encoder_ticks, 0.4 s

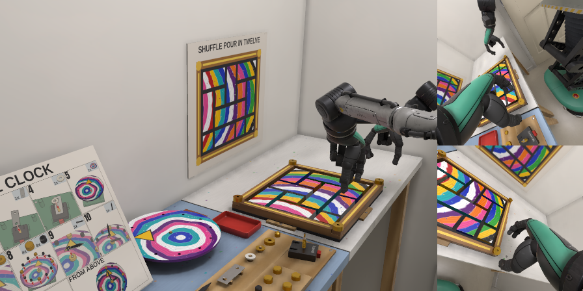R joints 79 63 -98 141 32 -84 94, 372 -158 112, 0 0 -100, 99 -17 0, 62, tips 15 8 125, 24 85 125, 6 85 125, -10 41 66, -22 39 59. L joints 90 85 -93 125 115 -61 -54, 345 214 172, 0 1 -100, -7 100 1, 62, tips 15 -8 124, 24 -85 125, 7 -85 125, -10 -40 66, -22 -39 59. Torso joints 302. Base. Camera 47 1185 574, 52 -79 -32, -83 -56 1
2951,2768,939,3655,2416,1094,3116,62,15,8,125,24,85,125,6,85,125,-10,41,66,-22,39,59,3075,3010,994,3472,3359,1355,1432,62,15,-8,124,24,-85,125,7,-85,125,-10,-40,66,-22,-39,59,302,0,0,2048

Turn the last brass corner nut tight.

done
